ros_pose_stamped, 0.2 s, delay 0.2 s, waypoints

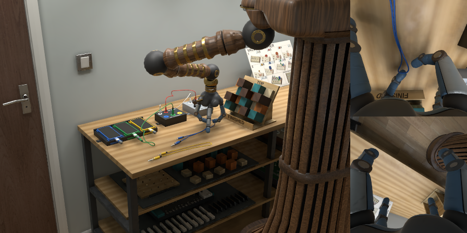R 411 -497 283, 0 0 -100, 0 100 0, 195, tips 0 -110 179, 109 0 179, 0 109 179, -109 0 179. L 509 227 22, 0 0 -100, 50 87 0, 26, tips 0 23 163, 146 0 157, 0 -23 162, -146 0 158. Base. Camera -1331 1165 938, 85 -34 -39, -38 -93 -1
right_pose: {position: {x: 0.4113, y: -0.4968, z: 0.2829}, orientation: {x: 0.000, y: -1.000, z: 0.000, w: 0.001}}
right_gripper: {position: 0.1954}
right_thumb: {thumb_x: 0.0000, thumb_y: -0.1096, thumb_z: 0.1789}
right_index: {index_x: 0.1095, index_y: 0.0000, index_z: 0.1790}
right_middle: {middle_x: 0.0000, middle_y: 0.1094, middle_z: 0.1790}
right_ring: {ring_x: -0.1094, ring_y: 0.0000, ring_z: 0.1790}
left_pose: {position: {x: 0.5093, y: 0.2267, z: 0.0220}, orientation: {x: 0.259, y: 0.966, z: 0.002, w: 0.001}}
left_gripper: {position: 0.0256}
left_thumb: {thumb_x: 0.0000, thumb_y: 0.0227, thumb_z: 0.1625}
left_index: {index_x: 0.1457, index_y: 0.0002, index_z: 0.1574}
left_middle: {middle_x: -0.0002, middle_y: -0.0225, middle_z: 0.1623}
left_ring: {ring_x: -0.1458, ring_y: 0.0001, ring_z: 0.1577}
base: {forward: 0.0000, left: 0.0000, turn_left: 0.000}

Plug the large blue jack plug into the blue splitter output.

right_pose: {position: {x: 0.4115, y: -0.4965, z: 0.2829}, orientation: {x: 0.000, y: -1.000, z: 0.000, w: 0.000}}
right_index: {index_x: 0.1094, index_y: 0.0000, index_z: 0.1790}
left_pose: {position: {x: 0.5064, y: 0.2222, z: 0.0226}, orientation: {x: 0.255, y: 0.967, z: 0.001, w: 0.003}}
left_gripper: {position: 0.0422}
left_thumb: {thumb_x: 0.0000, thumb_y: 0.0327, thumb_z: 0.1625}
left_index: {index_x: 0.1458, index_y: 0.0002, index_z: 0.1573}
left_middle: {middle_x: -0.0002, middle_y: -0.0325, middle_z: 0.1623}
left_ring: {ring_x: -0.1457, ring_y: 0.0002, ring_z: 0.1578}
base: {forward: 0.0000, left: 0.0000, turn_left: -0.001}
